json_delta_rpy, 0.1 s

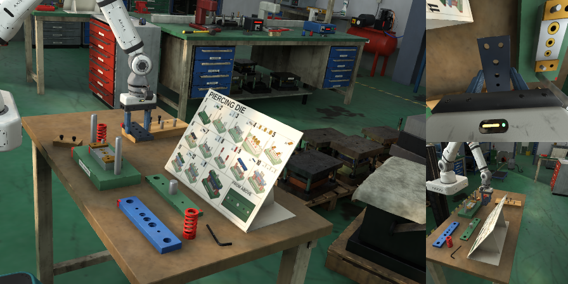R 527 -83 106, 0 0 -100, -99 -10 0, 56. Base. Camera 40 -1427 652, 47 80 -37, 88 -46 11

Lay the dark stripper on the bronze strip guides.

{"arm": {"position": {"x": -10.1, "y": -4.8, "z": 17.8}, "grip": 0.42}}
